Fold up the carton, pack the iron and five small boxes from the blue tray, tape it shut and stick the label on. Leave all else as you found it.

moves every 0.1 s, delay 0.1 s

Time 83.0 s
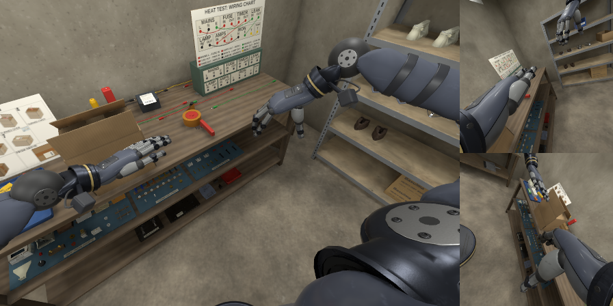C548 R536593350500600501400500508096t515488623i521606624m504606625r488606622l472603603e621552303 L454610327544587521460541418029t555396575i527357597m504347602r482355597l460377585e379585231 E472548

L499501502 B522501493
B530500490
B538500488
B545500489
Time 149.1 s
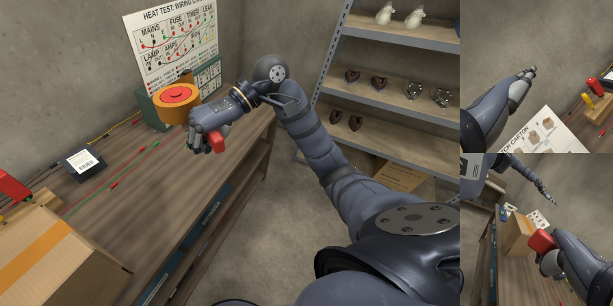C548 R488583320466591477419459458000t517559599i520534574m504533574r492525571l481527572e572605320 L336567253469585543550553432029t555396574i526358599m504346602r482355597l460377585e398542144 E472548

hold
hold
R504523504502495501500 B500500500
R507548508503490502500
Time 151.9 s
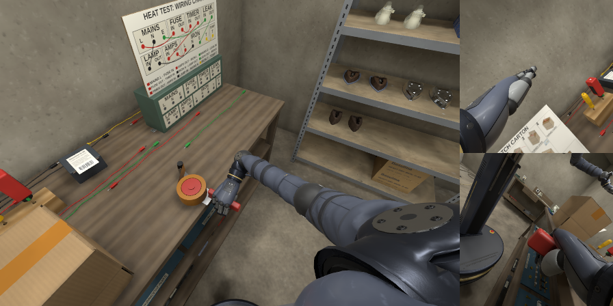C548 R498680332478591465457459420000t517557601i520534574m504533574r492525572l481527573e556617312 L336567253469585543550553432029t555396574i527359600m504346602r482355597l460377585e399542145 E472548

Rt499498499i500503501m500505502l499501501
Rt498487510i501507519m501513520r498510517l497511516
Rt498476517i501522540m501530540r496532538l495533531
Rt498472517i501541545m500546544r496547543l495551530
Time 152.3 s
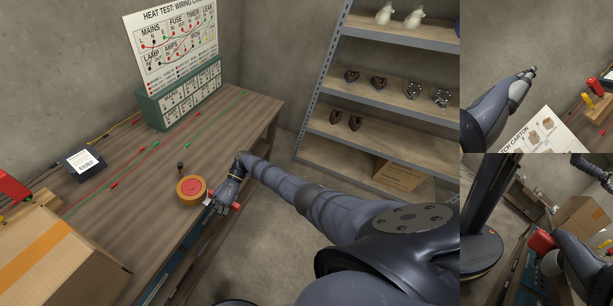C548 R498680332478591465457459420000t516552604i520535579m504536580r491528577l478530579e557617312 L336567253469585543550553432029t555396574i527359600m504346602r482355597l460377585e399542145 E472548

Rt500475511i501536529m499532527r497534527l499536517
Rt501484505i500524511m499515507r500519509l498519504
Rt500489504i500509503m500504503r500511503l499508500
Rt500493502m500503502r500510503l498507500
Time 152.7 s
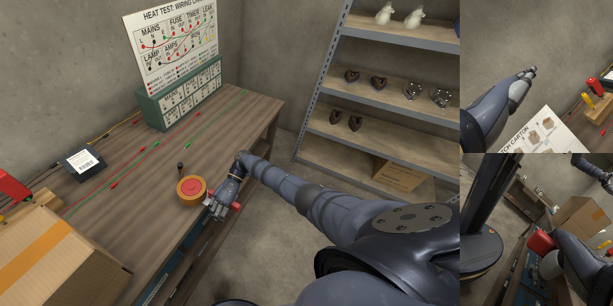C548 R498680333477591466457459419039t515521622i521574624m504576623r487570619l474575609e557617312 L336568253469585543550553432029t555396574i527359600m504346602r482355597l460377585e399542145 E472548

Ri500503501m500503502
Rt500497500m500502500r500503501
Ri500501500m500501500r500502500l500501500
Ri500501500
hold
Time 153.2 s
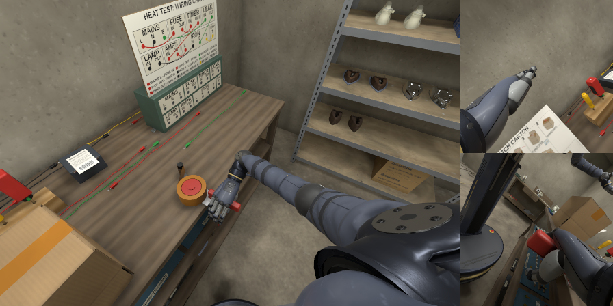C548 R498680333478591466457459419052t515513624i521580625m504580625r487581622l472583609e557617312 L336568253469585543550553432029t555396574i527358600m504346602r482355597l460377585e399542145 E472548

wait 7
R502495502
R504484506
R506476509
R507473510
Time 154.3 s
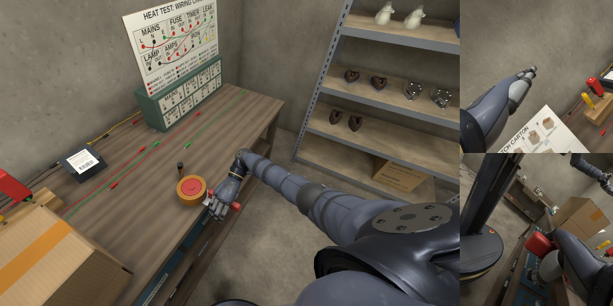C548 R499677334477591466457459419052t515513624i521580625m504580625r487581622l472583609e559617313 L336568253469585543550553432029t555396574i527358599m504346602r482355597l460377585e399542145 E472548

R507471511
R507469512e511490509 Li500498497
R508466513e515484513
R509464514e517479516
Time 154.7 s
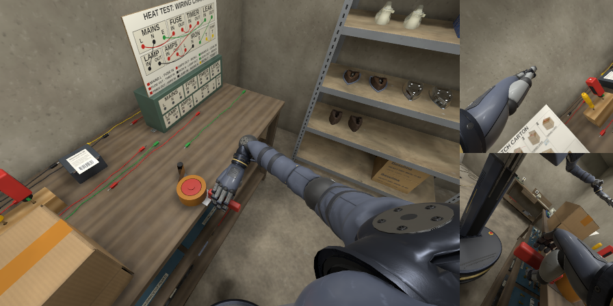C548 R502664339477591466457459419052t515513624i521580625m504580625r487581622l472583609e564613315 L336567253469585543550553432029t555396574i527358599m504346602r482355597l460377585e399542145 E472548

R507472510e513483513
R503488504
hold
R500500500
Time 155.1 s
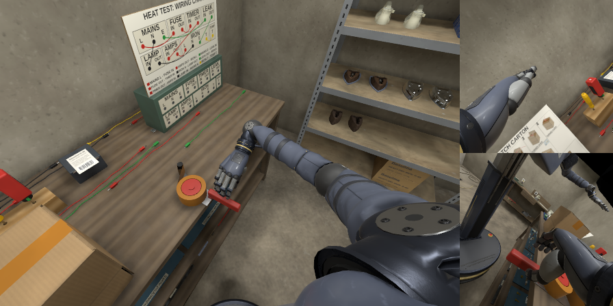C548 R505652343477591466457459419052t515513624i521580625m504580625r487581622l472583609e569607320 L336567253469585543550553432029t555396574i527359600m504346602r482355597l460377585e398542145 E472548

hold
hold
hold
R500501500
R500501501
